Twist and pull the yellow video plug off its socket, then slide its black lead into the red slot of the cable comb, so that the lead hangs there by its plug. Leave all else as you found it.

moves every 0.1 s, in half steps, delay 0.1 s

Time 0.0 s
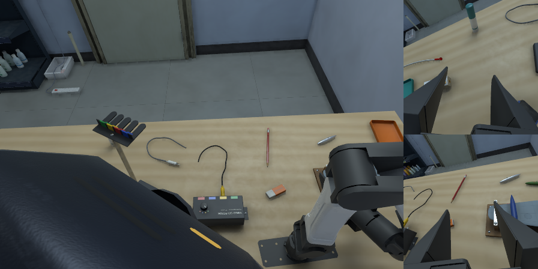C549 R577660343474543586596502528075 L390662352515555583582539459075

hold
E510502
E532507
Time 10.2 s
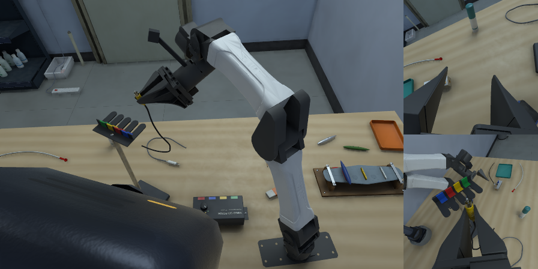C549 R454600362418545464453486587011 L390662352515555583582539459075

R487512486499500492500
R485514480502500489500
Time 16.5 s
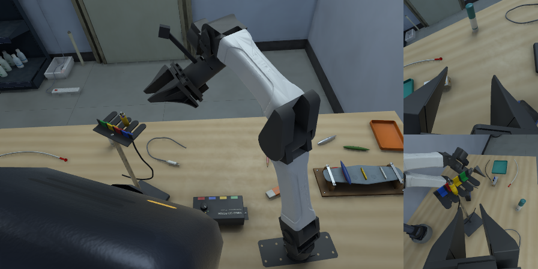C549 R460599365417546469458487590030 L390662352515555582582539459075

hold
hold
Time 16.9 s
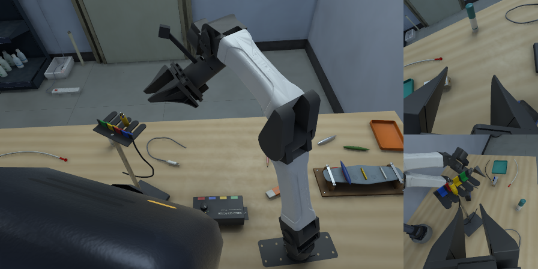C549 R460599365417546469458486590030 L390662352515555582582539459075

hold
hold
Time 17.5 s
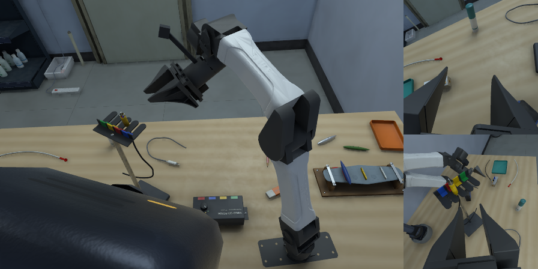C549 R460599365417546469458486590030 L390662352515555582582539459075

hold
hold
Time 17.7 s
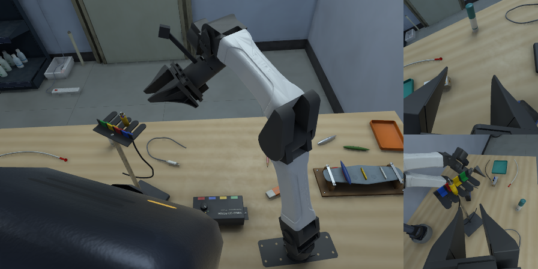C549 R460599365417546469458486590030 L390662352515555582582539459075

hold
hold
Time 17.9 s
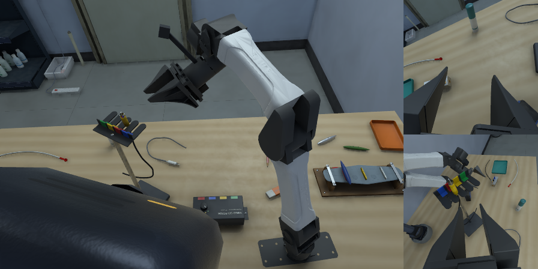C549 R460599365417546469458486590030 L390662352515555582582539459075

done
